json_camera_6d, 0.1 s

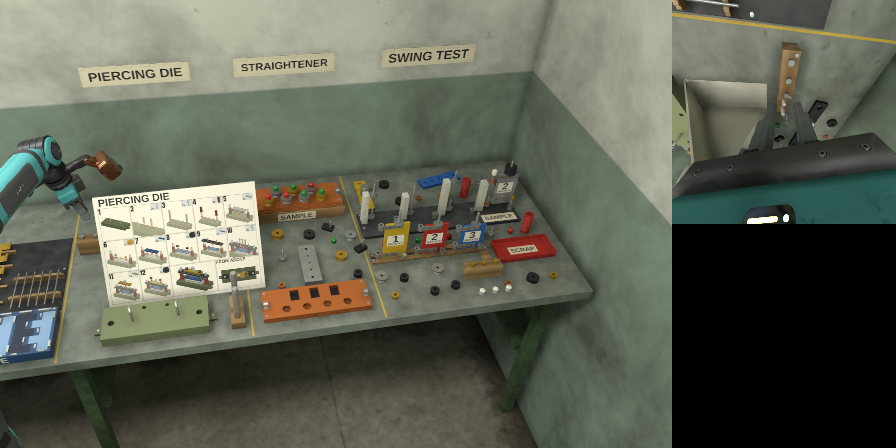R -697 -32 1710, 19 64 75, -50 -59 63, 26. Base. Camera 1300, 3 -74 -67
{"arm": {"position": [-0.697, -0.032, 1.710], "rotation": [-0.841, 0.499, -0.208, -0.505, -0.587, 0.633], "gripper": 0.026}, "base": [0.000, 0.000, 0.000]}

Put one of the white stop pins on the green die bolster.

{"arm": {"position": [-0.656, -0.013, 1.761], "rotation": [-0.909, 0.415, -0.040, -0.323, -0.639, 0.698], "gripper": 0.026}, "base": [0.000, 0.000, 0.000]}
